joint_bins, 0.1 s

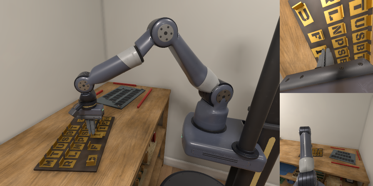R joints -28 52 64 0 63 101, 552 263 56, 0 0 -100, 96 29 0, 2. Torso joints 503. Base. Camera 183 719 468, 29 -88 -39, -95 -32 1

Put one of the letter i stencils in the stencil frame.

134 126 128 128 129 125 1 128 128 128 128
